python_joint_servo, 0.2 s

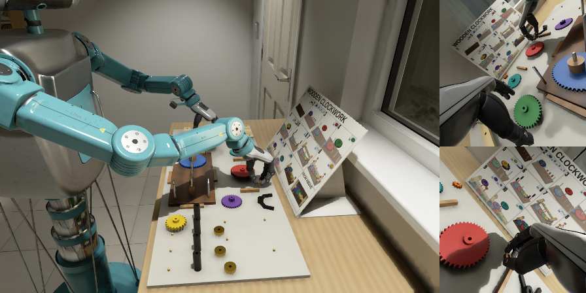R joints 63 8 -60 54 31 -57 33, 651 -73 37, 0 0 -100, 98 18 0, 6, tips 16 36 124, 25 58 125, 6 56 125. L joints 37 49 -44 110 42 -64 26, 495 231 59, 0 0 -100, -94 34 0, 86, tips 15 4 124, 24 -97 125, 6 -97 125. Torso joints 360. Base. Camera 480 -863 564, 5 89 -45, 100 -6 -1
right.servo_j([1.108, 0.141, -1.050, 0.941, 0.548, -0.995, 0.582])
right.gripper.move(0.006)
right.move_thumb(0.016, 0.036, 0.124)
right.move_index(0.025, 0.058, 0.125)
right.move_middle(0.006, 0.056, 0.125)
left.servo_j([0.653, 0.853, -0.761, 1.913, 0.726, -1.119, 0.456])
left.gripper.move(0.086)
left.move_thumb(0.015, 0.004, 0.124)
left.move_index(0.024, -0.097, 0.125)
left.move_middle(0.006, -0.097, 0.125)
torso.move(0.360)
base.move(0.000, 0.000, 0.000)

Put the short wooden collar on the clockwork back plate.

right.servo_j([1.102, 0.195, -1.042, 1.091, 0.560, -1.077, 0.589])
right.gripper.move(0.000)
right.move_thumb(0.017, 0.050, 0.118)
right.move_index(0.023, 0.051, 0.122)
right.move_middle(0.006, 0.048, 0.121)
left.servo_j([0.653, 0.854, -0.761, 1.914, 0.725, -1.120, 0.457])
